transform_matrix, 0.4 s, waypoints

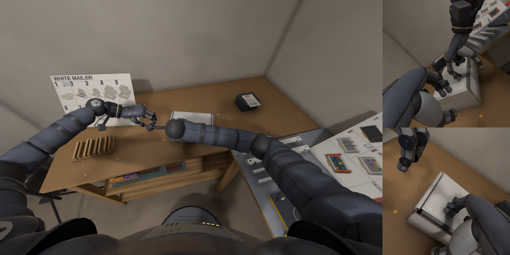R 506 66 90, 4 0 -100, 100 -8 4, 69, tips 15 4 124, 24 89 125, 6 87 125, -10 41 66, -22 39 59. L 530 211 144, 10 -41 -91, -21 88 -42, 30, tips 15 -24 124, 24 -70 125, 7 -69 125, -10 -40 66, -21 -39 59. Base. Head 1 52. Camera 125 1 631, 62 1 -79, 1 -100 0
right matrix: 0.076 0.996 0.040 0.506 0.997 -0.076 -0.002 0.066 0.001 0.040 -0.999 0.090; gripper: 0.069; thumb: 0.015 0.004 0.124; index: 0.024 0.089 0.125; middle: 0.006 0.087 0.125; ring: -0.010 0.041 0.066; little: -0.022 0.039 0.059
left matrix: -0.973 -0.211 0.098 0.530 -0.233 0.881 -0.411 0.211 0.001 -0.423 -0.906 0.144; gripper: 0.030; thumb: 0.015 -0.024 0.124; index: 0.024 -0.070 0.125; middle: 0.007 -0.069 0.125; ring: -0.010 -0.040 0.066; little: -0.021 -0.039 0.059
base: 0.000 0.000 0.000
head: 0.010 0.906

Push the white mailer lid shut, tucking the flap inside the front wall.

right matrix: 0.063 0.994 0.095 0.520 0.998 -0.062 -0.015 0.030 -0.009 0.096 -0.995 0.139; gripper: 0.037; thumb: 0.015 0.021 0.124; index: 0.024 0.071 0.125; middle: 0.006 0.073 0.125; little: -0.021 0.039 0.059
left matrix: -0.973 -0.210 0.098 0.530 -0.232 0.881 -0.412 0.210 0.000 -0.424 -0.906 0.143; thumb: 0.015 -0.025 0.124; middle: 0.007 -0.070 0.125
